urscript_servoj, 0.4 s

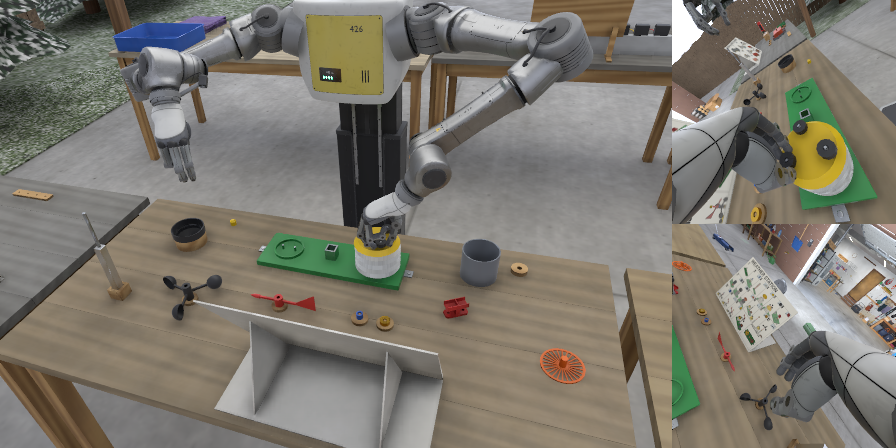R joints 51 62 -37 123 65 -77 35, 625 -218 322, -1 0 -100, 86 50 0, 33, tips 15 26 134, 25 75 135, 7 75 135, -11 44 71. L joints 80 71 -108 123 83 -20 -10, 528 205 123, -1 2 -100, -26 97 2, 20, tips 16 -33 134, 25 -70 135, 6 -70 135, -11 -44 71. Torso joints 792. Base. Camera 1404 446 847, -75 -30 -59, -33 94 -7
servoj([0.8880, 1.0790, -0.6437, 2.1500, 1.1337, -1.3397, 0.6061]) # right
rq_move(174) # right
set_thumb([0.015, 0.026, 0.134]) # right
set_index([0.025, 0.075, 0.135]) # right
set_middle([0.007, 0.075, 0.135]) # right
set_ring([-0.011, 0.044, 0.071]) # right
servoj([1.3905, 1.2361, -1.8842, 2.1433, 1.4489, -0.3419, -0.1786]) # left
rq_move(205) # left
set_thumb([0.016, -0.033, 0.134]) # left
set_index([0.025, -0.070, 0.135]) # left
set_middle([0.006, -0.070, 0.135]) # left
set_ring([-0.011, -0.044, 0.071]) # left
set_torso([0.792])
set_base([0.000, 0.000, 0.0000])

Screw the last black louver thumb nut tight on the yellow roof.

servoj([0.8940, 1.0825, -0.6391, 2.1492, 1.1435, -1.3434, 0.6047]) # right
rq_move(175) # right
servoj([1.2932, 1.2713, -1.8133, 2.1870, 1.1377, -0.3645, 0.1683]) # left
rq_move(248) # left
set_thumb([0.017, -0.049, 0.130]) # left
set_index([0.024, -0.062, 0.133]) # left
set_middle([0.006, -0.063, 0.132]) # left
set_ring([-0.011, -0.044, 0.066]) # left
set_torso([0.788])
set_base([0.000, 0.000, 0.0002])
